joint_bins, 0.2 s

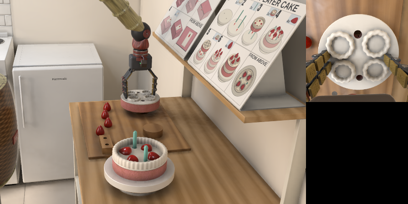R joints -35 51 24 60 0 45 -65, 636 419 972, 1 0 -100, 98 17 1, 111. Torso joints 421. Base. Camera 551 -1205 1611, 8 92 -38, 100 -7 4

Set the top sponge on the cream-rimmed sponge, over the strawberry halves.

129 118 129 134 128 130 127 211 128 128 128 128
